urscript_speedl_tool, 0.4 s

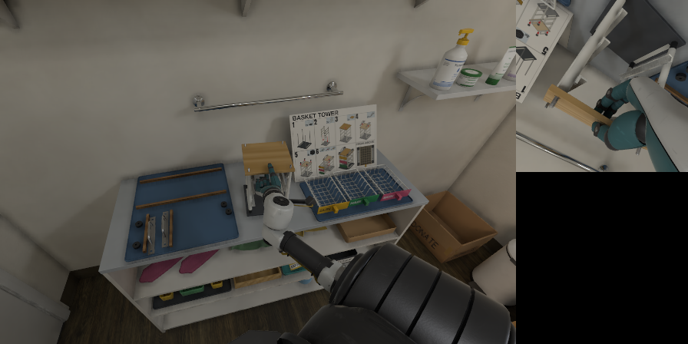R 38 550 611, -11 -32 94, -7 95 32, 5, tips 17 44 123, 24 64 126, 6 65 125, -10 44 55, -22 42 50. Base. Head -43 43. Camera 786, 0 68 73, 100 0 0

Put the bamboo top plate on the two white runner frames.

speedl(in_tool([-0.002, 0.005, -0.003, 0.00, 0.00, 0.00]), a=5)
rq_move(236)
set_thumb([-0.004, -0.035, 0.013])
set_index([0.003, 0.019, 0.005])
set_middle([0.001, 0.012, 0.002])
set_ring([0.000, 0.000, 0.000])
set_little([0.000, 0.000, 0.000])
set_base([0.000, 0.000, 0.000])
set_head([0.00, 0.00])
